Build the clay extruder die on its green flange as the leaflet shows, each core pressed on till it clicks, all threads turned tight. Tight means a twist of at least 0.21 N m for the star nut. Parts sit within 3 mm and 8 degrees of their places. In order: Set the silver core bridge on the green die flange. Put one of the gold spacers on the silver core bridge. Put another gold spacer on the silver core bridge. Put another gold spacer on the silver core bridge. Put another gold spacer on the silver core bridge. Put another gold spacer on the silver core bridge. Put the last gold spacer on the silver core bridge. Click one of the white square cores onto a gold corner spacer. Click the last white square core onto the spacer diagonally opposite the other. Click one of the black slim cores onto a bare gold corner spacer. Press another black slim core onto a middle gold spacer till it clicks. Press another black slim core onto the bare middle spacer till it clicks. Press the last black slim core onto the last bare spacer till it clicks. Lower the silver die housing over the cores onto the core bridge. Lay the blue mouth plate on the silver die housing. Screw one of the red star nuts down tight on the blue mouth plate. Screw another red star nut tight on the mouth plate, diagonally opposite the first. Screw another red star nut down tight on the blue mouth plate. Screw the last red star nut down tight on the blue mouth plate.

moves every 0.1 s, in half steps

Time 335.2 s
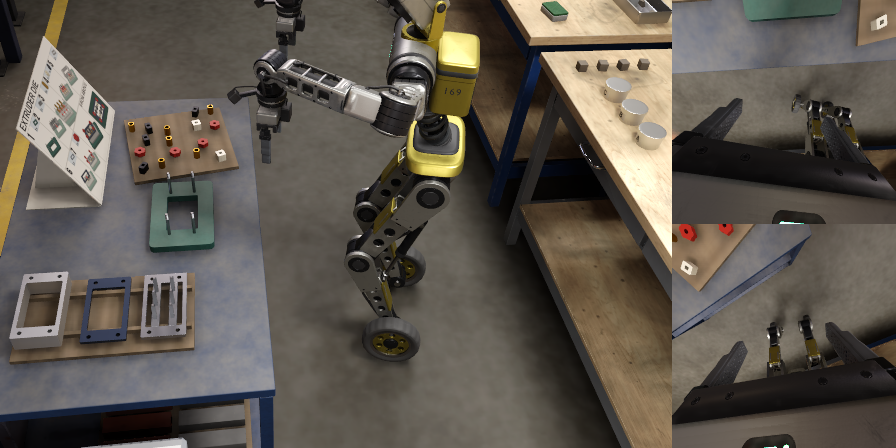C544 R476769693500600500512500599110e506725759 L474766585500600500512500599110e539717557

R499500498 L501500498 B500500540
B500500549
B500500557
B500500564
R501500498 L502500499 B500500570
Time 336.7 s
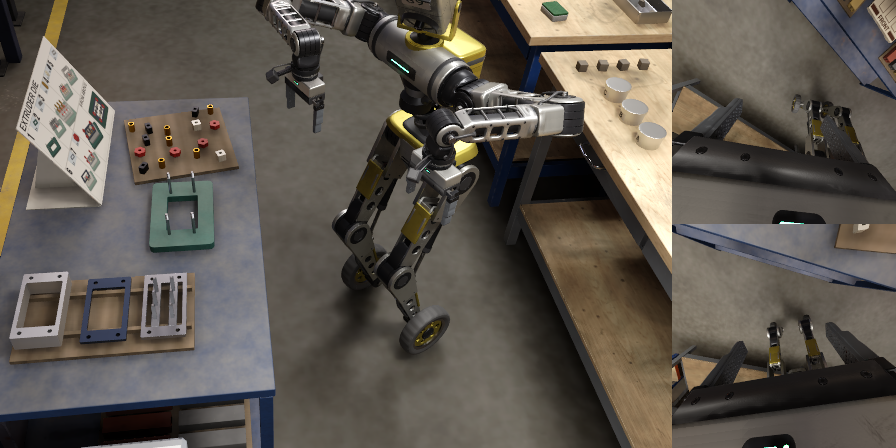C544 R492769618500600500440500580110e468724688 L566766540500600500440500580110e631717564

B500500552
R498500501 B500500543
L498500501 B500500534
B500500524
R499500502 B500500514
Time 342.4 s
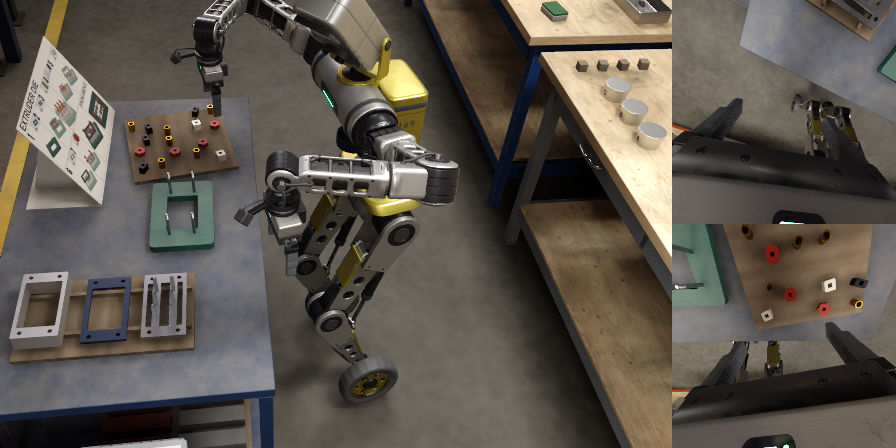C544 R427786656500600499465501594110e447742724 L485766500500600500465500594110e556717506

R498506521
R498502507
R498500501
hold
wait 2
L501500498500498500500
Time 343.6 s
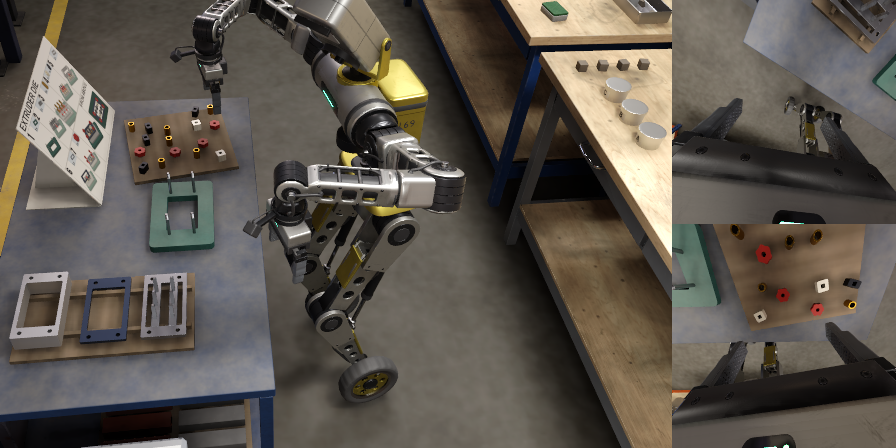C544 R427787658500600500465500594110e448742726 L487767496496600503455496589110e560720505

L514514475508474508500e521528494
L513518473510472508500e523536494
L513522473512472507500e521542492
L510528476514470506500
L505534480517470508500
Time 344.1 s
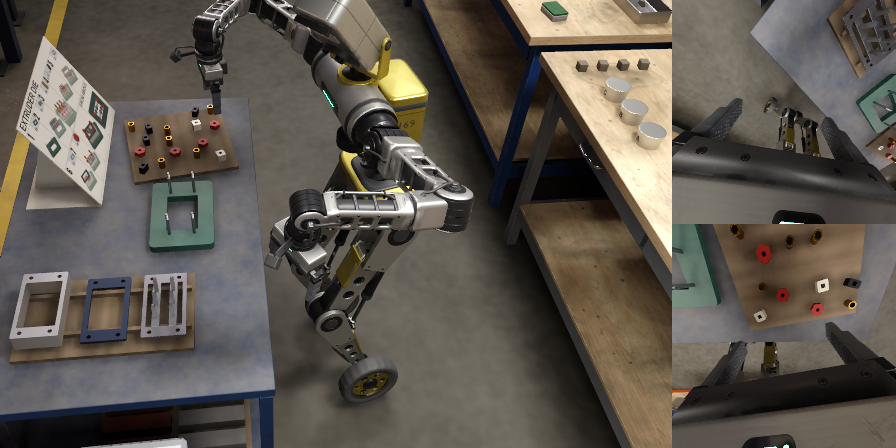C544 R427787658500600500465500594110e448742726 L490773489487598513433481571110e565730503

L498538484519470507500e505556488
L491542488520472505500e496562487
L482544495521474502500e490564486
L473544501521476500500e480558487
L463544508521478500500e472554487
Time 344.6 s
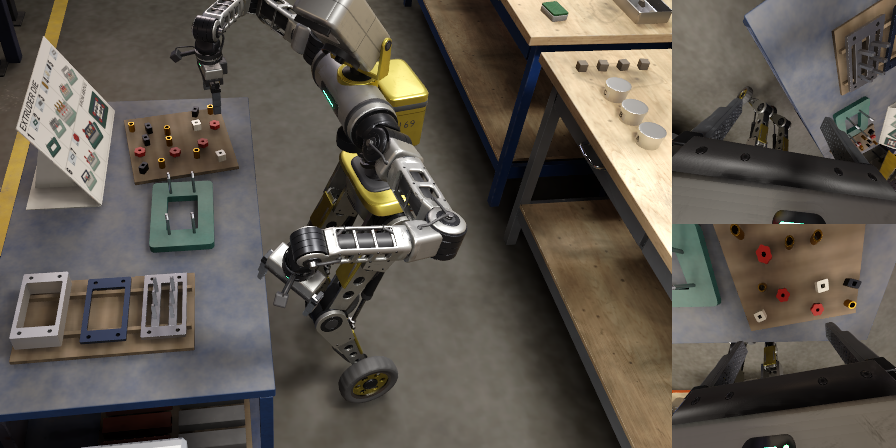C544 R427786658500600500465500594110e448742726 L486784488478594527419467548110e564746500

Re502500499 L454542515518480499500e463552487
L444536522516484498500e453546486
L435528528515488494500e443538489
L432524531512490492500e437526490
L430514532508492492500e436512493
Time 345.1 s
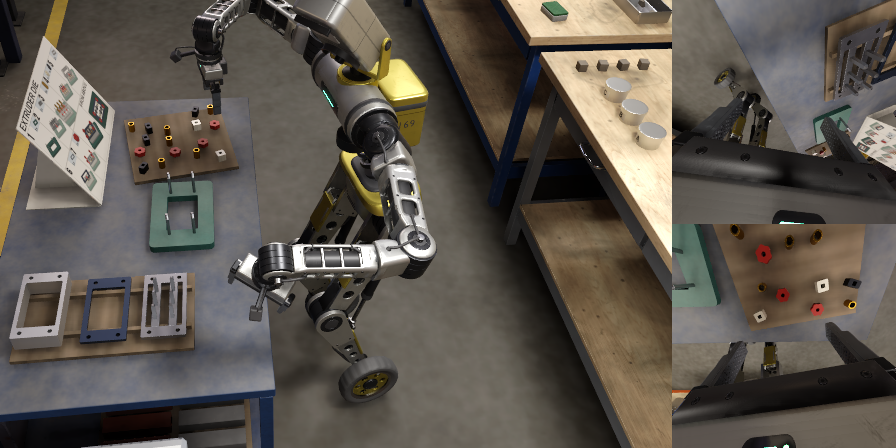C544 R427787658500600500465500594110e448742726 L470793494479590538412466532110e550757497

L430506534502494491500e432508496
L433502535497496490500e433496498
L437500536495498489500e432488500
L444494530491500490500e438478502
L451492526489502489500e443472505
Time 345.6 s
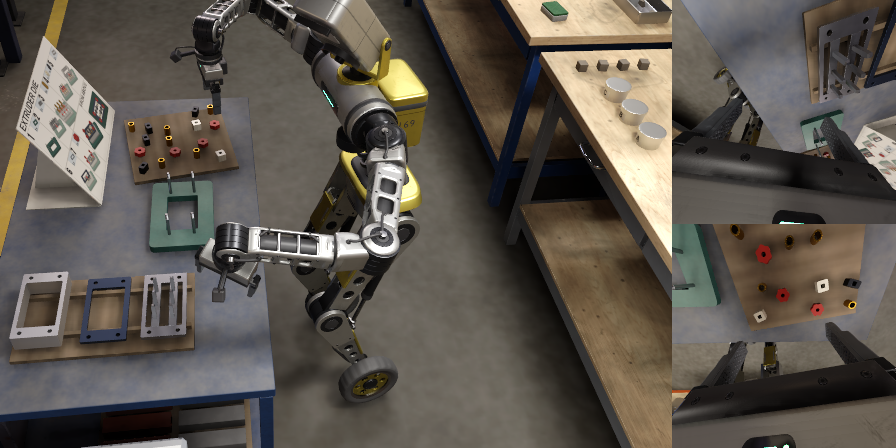C544 R427787658500600500465500594110e448742726 L454793503486593534408475531110e532755496

L460488519485502490500e448466506
Re500500500 L465486516483500490500e453462509
L470482510481500491500e460460511
Re500496500 L474480505481500491500e464460514
L479478500479498493500e466460511
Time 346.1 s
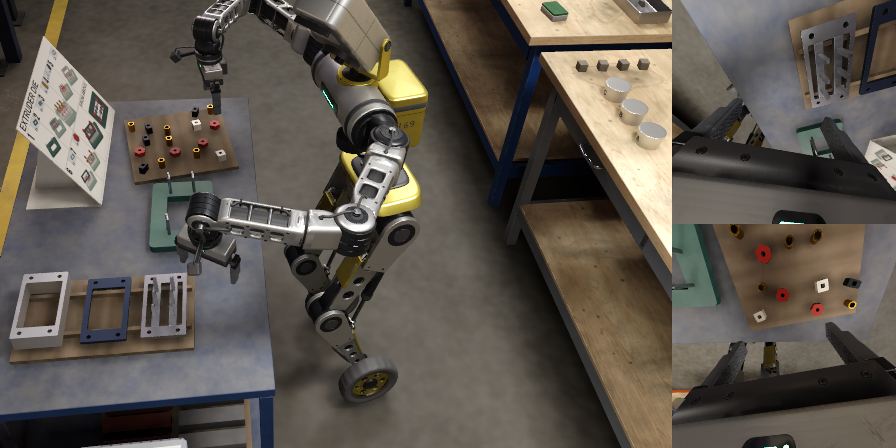C544 R427787658500600500465500594110e448742726 L445788506496598517407490534110e519745499

L482478495482496495500e472462512
L486478494482496497500e482466511
L490480492484498496500e484470511
L492482494487498497500e488474509
L494486493489498499500e489480507
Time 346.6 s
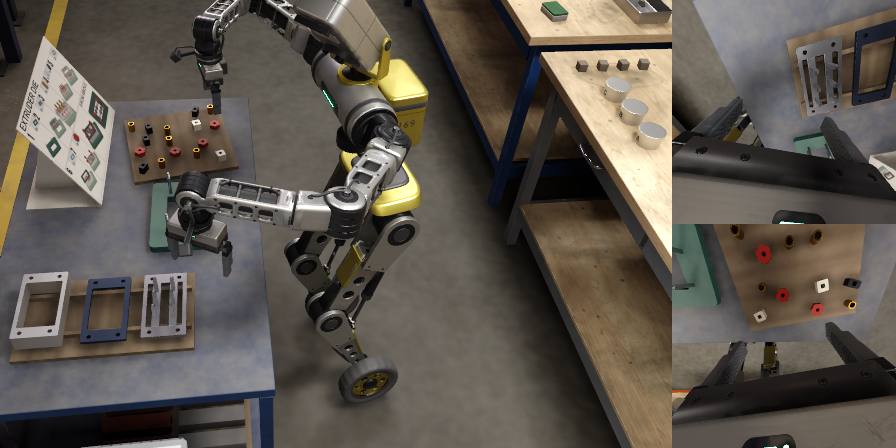C544 R427787658500600500465500594110e449742726 L442783504499600503405498532110e514737502

L496488495493498498500e493486506
hold
L500498500498500501500
hold
L500500500500500500500
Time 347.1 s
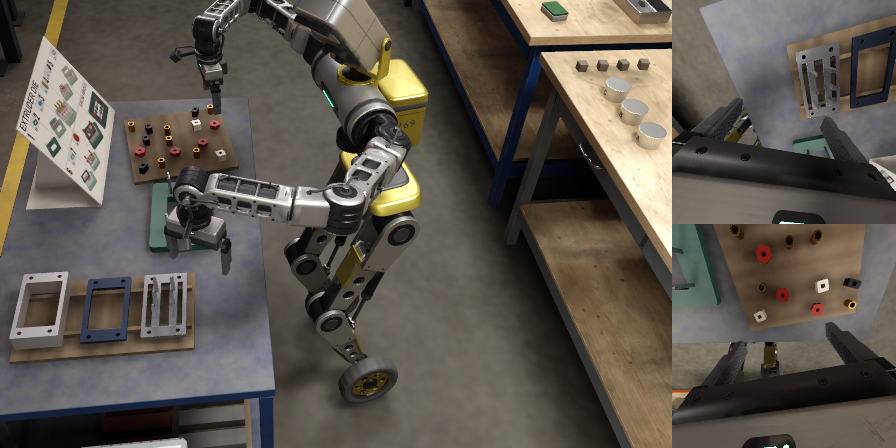C544 R427787658500600500465500594110e449742726 L441782504500600500405500532110e513735503

hold
L496502501500498500500
L482510501500488500500
L461520502500476500500
L433534506500462500500
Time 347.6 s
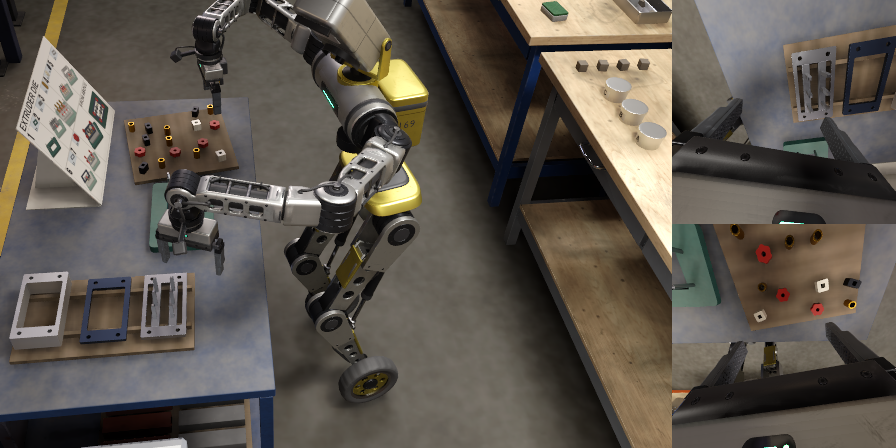C544 R427787658500600500465500594110e449742726 L435784504500600500402500520110e509735504

L417542506500452500500
L417554506500452500500
L429562507500458500500
L455564504500474500500
L480560501498488501500e481522515
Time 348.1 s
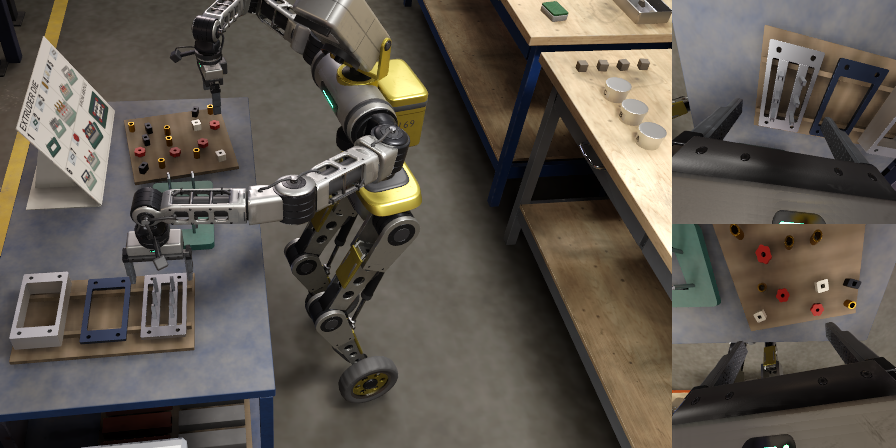C544 R427787658500600500465500594110e449742726 L418800506501600501401501486110e490743516

L493548498499496502500
L498530499
L500516500
hold
hold
hold
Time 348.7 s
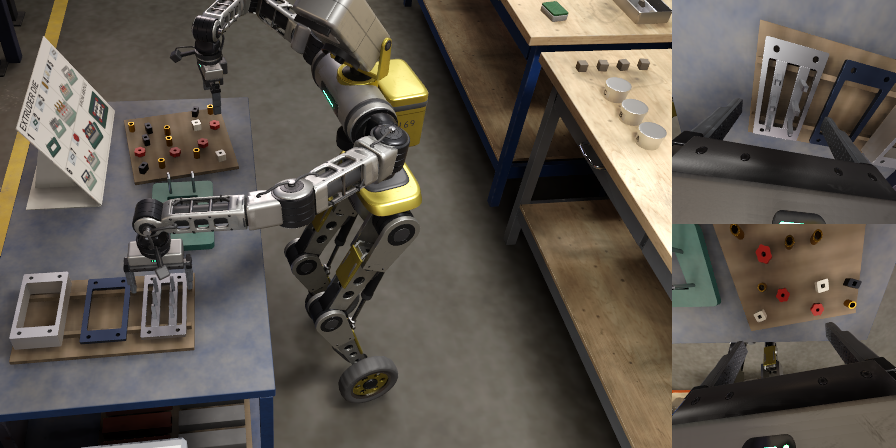C544 R427787658500600500465500594110e449742726 L418806506500600500401500485110e489745516

L498524501
L497550503
L497568503
L499566502
L501552502
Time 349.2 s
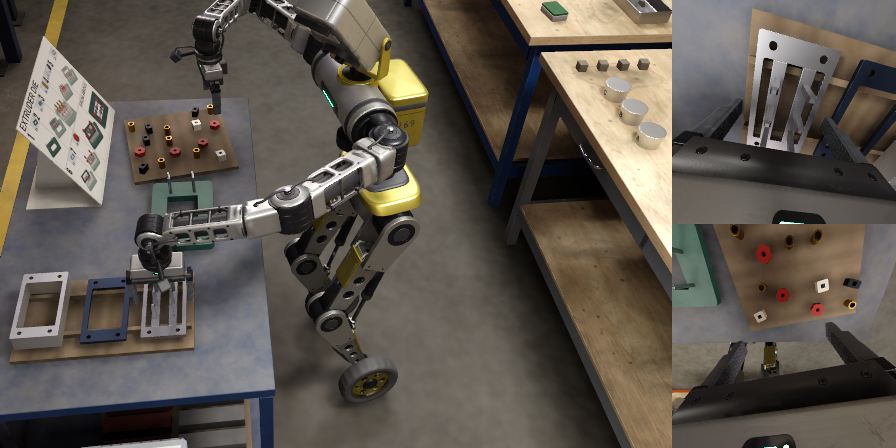C544 R427787658500600500465500594110e449742726 L418818506500600500401500485110e488752517

L499532502
L500514500
hold
hold
L500500500
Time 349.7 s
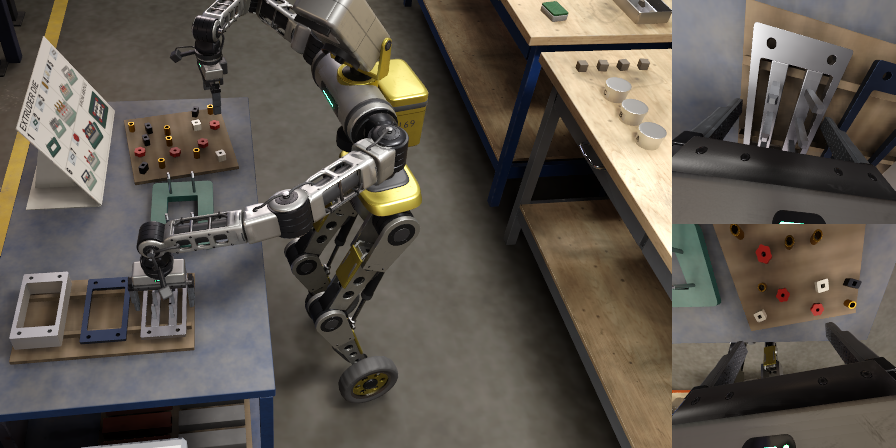C544 R427787658500600500465500594110e449742726 L418822507500600500401500485110e488754517

L500500500500502500460
L500500500500502500460
L500500500500500500460
L500500500500500500490
L500496500500500500490
L500476500500500500490
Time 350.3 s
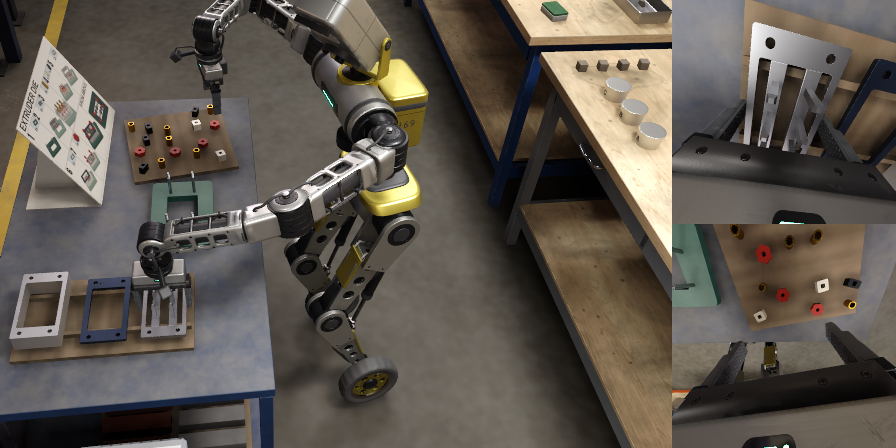C544 R427787658500600500465500594110e449742726 L418822507500600500401500486098e488754517

L500448500
Re500498500 L497410503e503450497
L499388511
L498406532
L497440559
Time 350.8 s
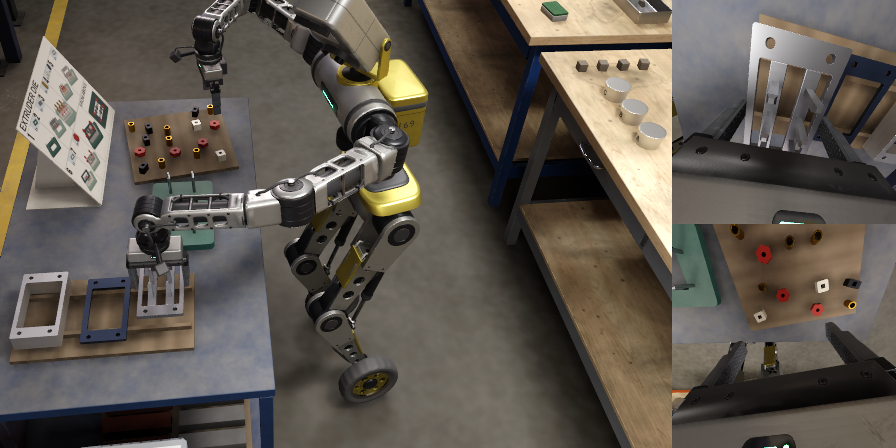C544 R427787658500600500465500594110e449741726 L417803509500600500401500486098e489744516

L496472592
L494484614500500500500
L495492624e482490519
L494492622500500500500e476486527
L496494621e472488533
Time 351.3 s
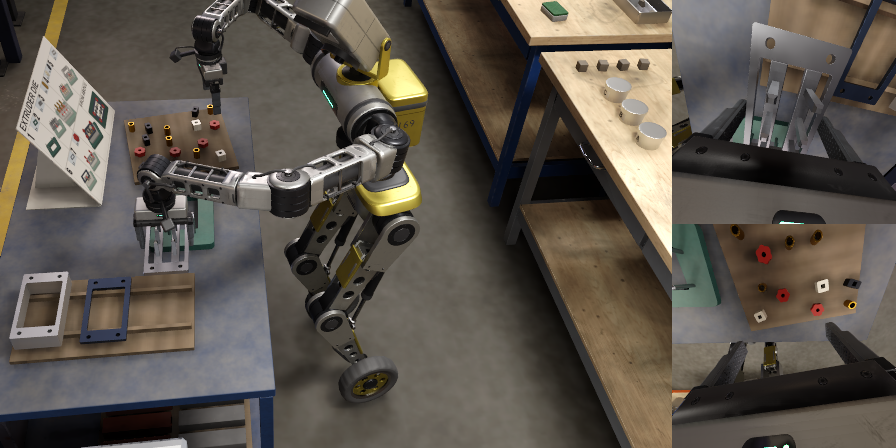C544 R426787658500600500465500594110e449741726 L416801538500600500401500485098e486741520

L497494623500500500500e467490540
L497492623e463492547
L496492621e463490554
L496492615e465494555
L496494605e466498557
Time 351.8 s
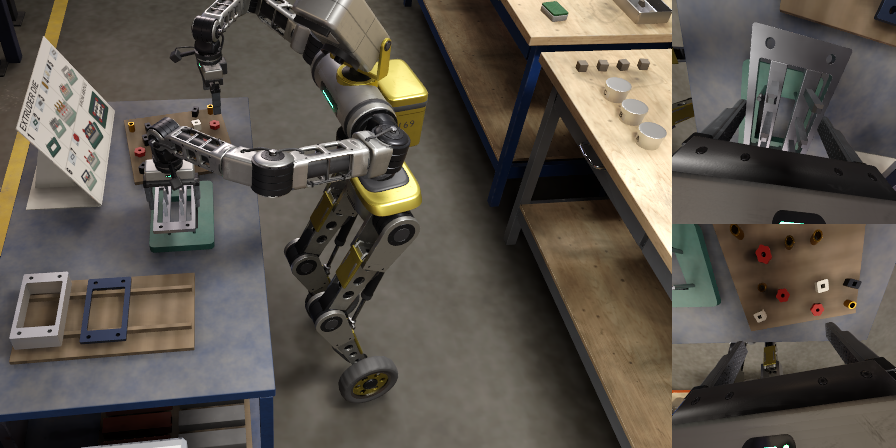C544 R426787658500600500465500594110e449741726 L415801570500600500401500485098e477739533

L498500583e472502549
L498504561e480502539
L499508534e489504522
L500508515e494504510
L501504504e499502502
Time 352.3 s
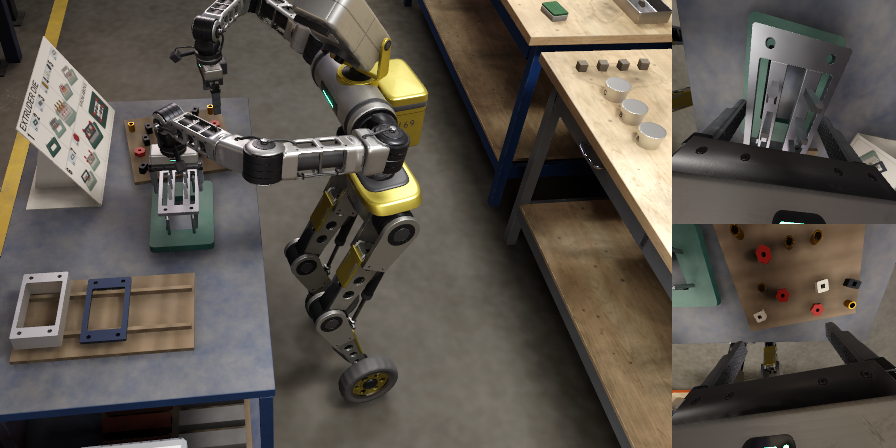C544 R426787658500600500465500594110e449741726 L415804584500600500401500485098e472741541

Le500500500
hold
hold
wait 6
L501496504
L500500506
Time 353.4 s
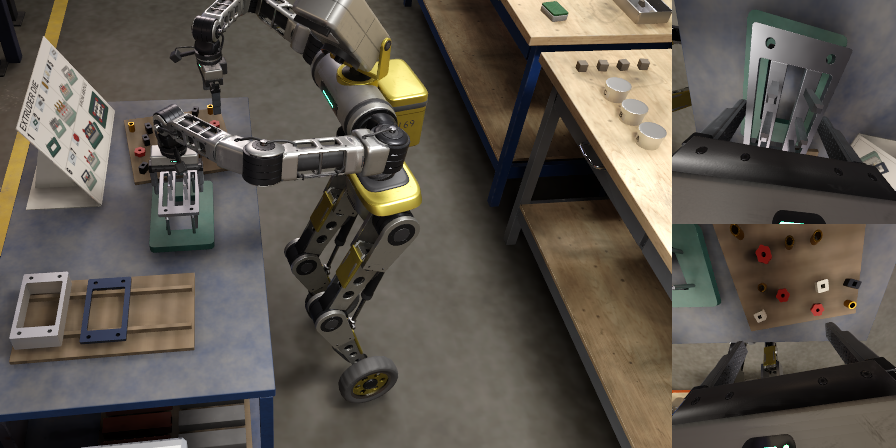C544 R426787658500600500465500594110e449741726 L415804584500600500401500485098e472741542

L499506504
L501512502
L502512499
L502508499
L500500500
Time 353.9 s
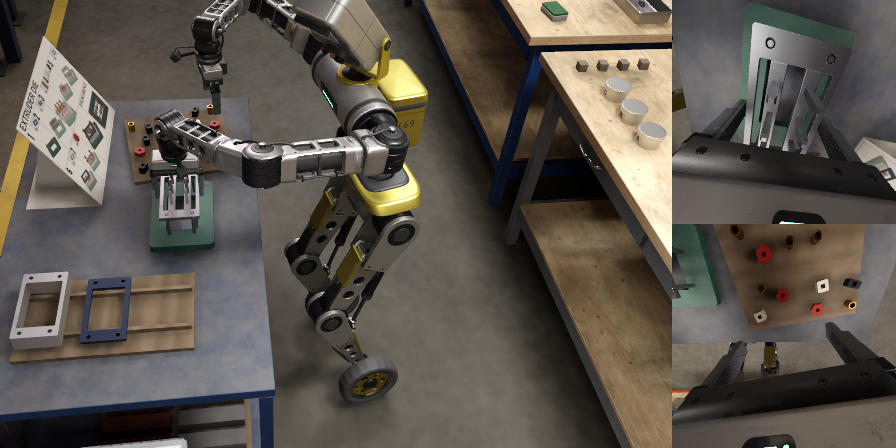C544 R426787658500600500465500594110e449741726 L415809585500600500401500485098e472743542

hold
hold
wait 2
L501496502
L501500502
L502504499
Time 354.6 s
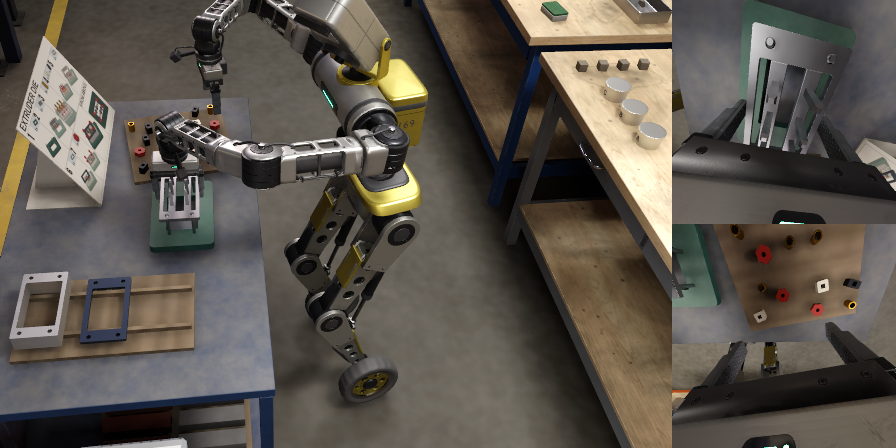C544 R426787658500600500465500594110e449741726 L414810585500600500401500485098e471744542

hold
hold
hold
L501514502
L501536502
